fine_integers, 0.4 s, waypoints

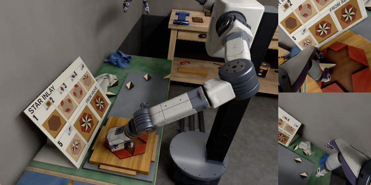R 516 70 443, 0 0 -100, 100 0 0, 96, tips 15 -12 123, 21 106 124, 4 106 125, -13 107 122, -28 104 102. L 469 591 37, -1 -13 -99, -100 0 1, 24, tips 17 -20 107, 17 -73 108, 6 -45 63, -10 -43 56, -22 -42 51. Camera 305 1139 711, 13 -80 -58, -98 -19 4
51599,6991,44343,-22214,-22213,-1,9600,1494,-1194,12309,2112,10563,12425,394,10617,12531,-1255,10667,12163,-2813,10435,10223,46886,59060,3740,21472,-21533,1240,2421,1676,-1987,10691,1677,-7284,10823,650,-4533,6253,-1044,-4323,5617,-2203,-4215,5108

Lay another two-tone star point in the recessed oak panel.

51597,7000,44343,-22214,-22214,0,9600,1493,-1193,12310,2112,10562,12425,393,10616,12531,-1256,10666,12164,-2814,10435,10224,46883,59064,3743,21473,-21528,1244,3097,1557,-1573,10699,1582,-7873,10823,650,-4433,6853,-1043,-4123,6217,-2103,-4015,5608
